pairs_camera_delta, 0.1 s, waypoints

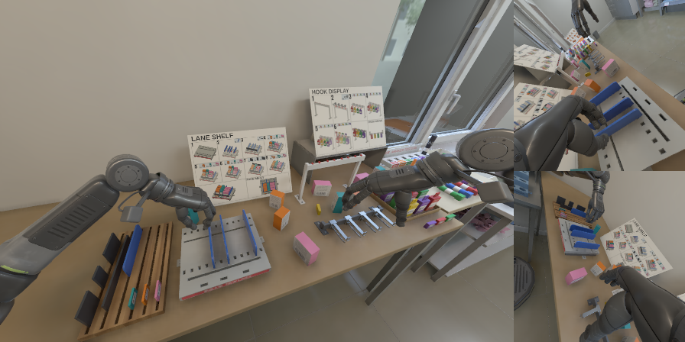R 285 105 423, -1 83 56, -89 -26 37, 96, tips 15 -12 123, 21 106 124, 4 106 125, -13 107 122, -28 104 102. L -160 150 479, 0 82 58, -95 19 -26, 15, tips 15 -32 124, 24 -62 125, 6 -62 126, -10 -40 65, -21 -40 59. Base. Head -18 31. Camera 529, 2 -83 -56

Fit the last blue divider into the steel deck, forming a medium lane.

R: position x=-1 y=+0 z=-1 rotation rx=+0.0 ry=+0.1 rz=-0.1 | L: position x=-115 y=-5 z=-9 rotation rx=-0.1 ry=+0.0 rz=+0.0 thumb thumb_x=+0 thumb_y=+0 thumb_z=+0 index index_x=+0 index_y=+0 index_z=+0 middle middle_x=+1 middle_y=-1 middle_z=+0 ring ring_x=+0 ring_y=+0 ring_z=+0 little little_x=+0 little_y=+1 little_z=+1 | base forward=+0 left=+0 turn_left=+0.0
